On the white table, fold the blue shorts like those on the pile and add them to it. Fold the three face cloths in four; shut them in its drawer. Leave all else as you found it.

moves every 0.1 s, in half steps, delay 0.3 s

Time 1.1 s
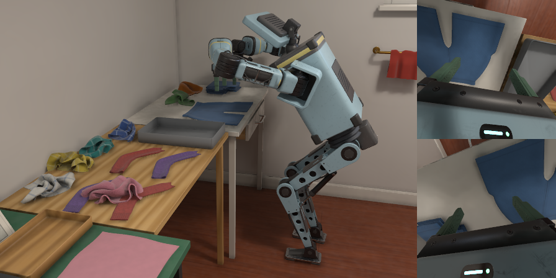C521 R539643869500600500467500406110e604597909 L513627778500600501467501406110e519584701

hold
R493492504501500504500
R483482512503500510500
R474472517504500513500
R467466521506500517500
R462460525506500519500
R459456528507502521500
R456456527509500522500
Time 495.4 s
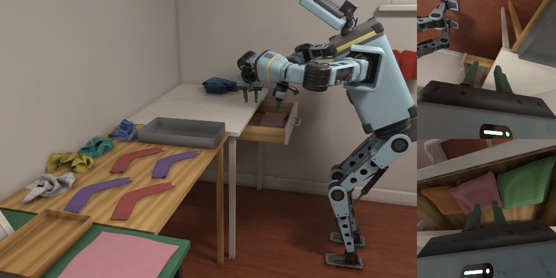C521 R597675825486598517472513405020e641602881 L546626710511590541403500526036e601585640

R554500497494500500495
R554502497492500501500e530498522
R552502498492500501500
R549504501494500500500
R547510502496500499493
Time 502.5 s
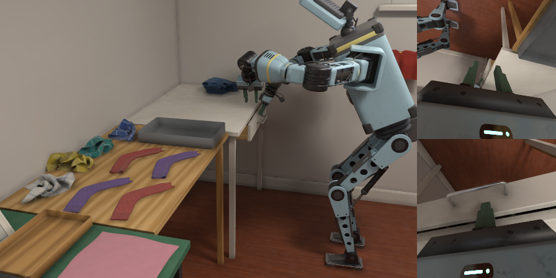C521 R572686839467594509473500404000e644607882 L546626710511590541403500526036e601585640

R482494504
R480494504e492492496
R480494504
R478494505
R475494506
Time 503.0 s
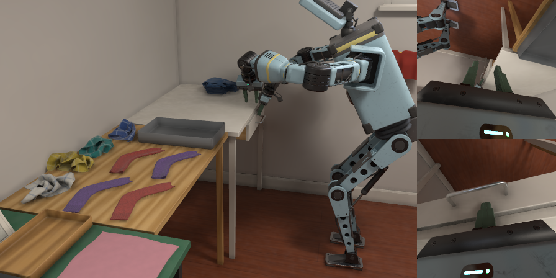C521 R570686840467594509473500404000e643607881 L546626710511590541403500526036e601585640

R498502501500500500500
hold
hold
hold
hold
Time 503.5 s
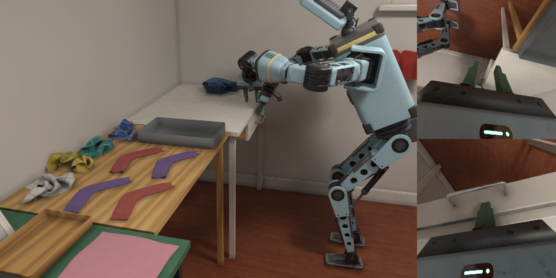C521 R570686840469595509473500404000e643607881 L546626709511590541403500526036e601585640

hold
R508492498501500502510 L498500501500500500505
R519482494501500502513 L500500500500500500510
R527476493501500502500
R527472493501500502510 L500500500500500500505
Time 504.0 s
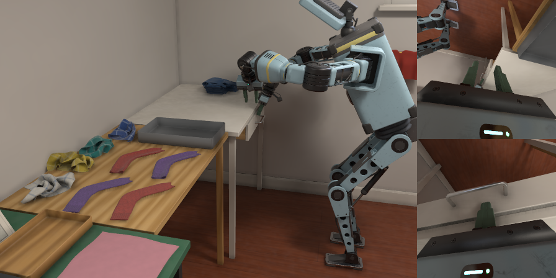C521 R570686840467594509473500404006e643606882 L546627709511590541403500526040e601585640

R524468496
R520464498500502500511 L500500500500500500506
R519462500e511474513
R521460501500502500510 L500500500500500500505
R521456506 L500500500
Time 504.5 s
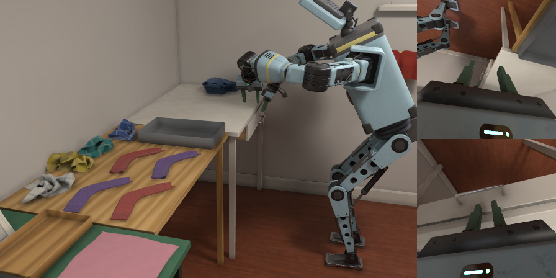C521 R577677839466594509472500404034e647603886 L546627710511590541403500526057e601585640

R519454506499502498511 L500500500500500500506
R520454508501504497500
R518452509500504500509 L500500500500500500505
R516450512
R514452512500502500509 L500500500500500500504
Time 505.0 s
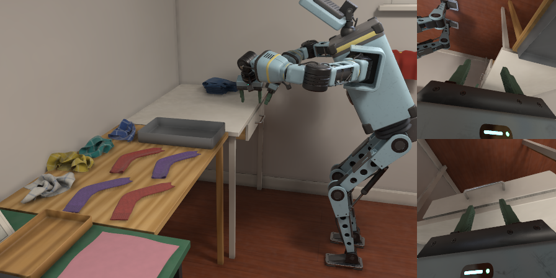C521 R582665840467594511470500405055e652597890 L546626710511590541403500526068e601585640

R511454513e513472508
R509456514500502500506 L500500500500500500503
R507460515
R506466513
R504478507
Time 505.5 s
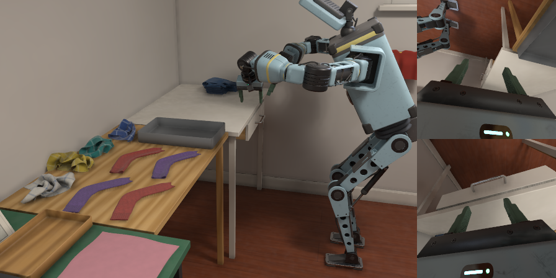C521 R586652844466594511468500405080e657590893 L546627710511590541403500526080e601585640

hold
hold
hold
hold
R501502502
hold
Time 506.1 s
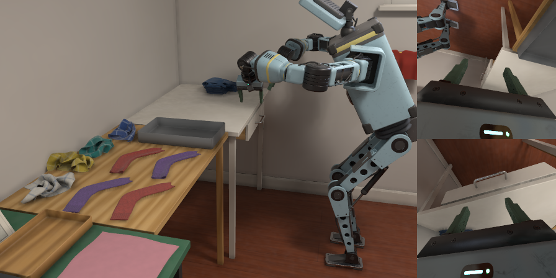C521 R587647845467594511468500405080e659588894 L546626710511590541403500526080e601585640

hold
R502500499
hold
R500500500
hold
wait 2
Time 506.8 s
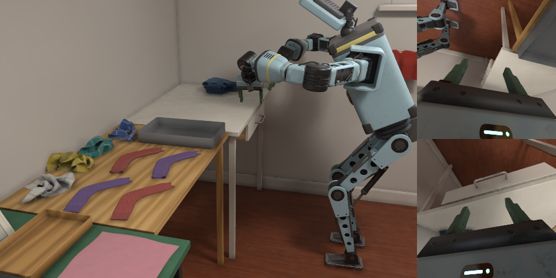C521 R587647845467594511468500405080e659588894 L546626710511590541403500526080e601585640

hold
hold
hold
hold
hold
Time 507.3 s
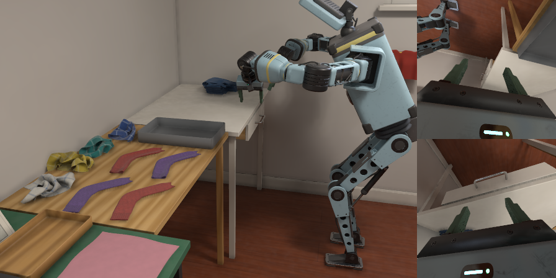C521 R587647845467594511468500405080e659588894 L546626710511590541403500526080e601585640

hold
hold
hold
hold
hold
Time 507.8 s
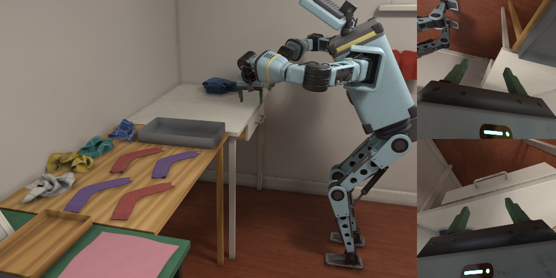C521 R587647845467594511468500405080e659588894 L546626710511590541403500526080e601585640

done
